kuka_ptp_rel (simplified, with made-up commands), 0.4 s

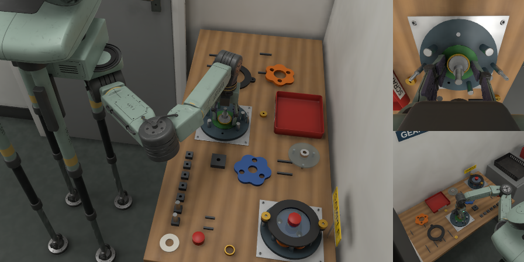R joints 54 100 -83 124 -78 90 -18, 615 65 40, 0 0 -100, -100 2 0, 56. Torso joints 592. Base. Camera 666 -957 1140, -10 65 -76, 99 15 0

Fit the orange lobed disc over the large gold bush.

PTP_REL {A1 0.08, A2 1.26, A3 2.32, A4 -0.76, A5 2.32, A6 1.35, A7 -0.35}
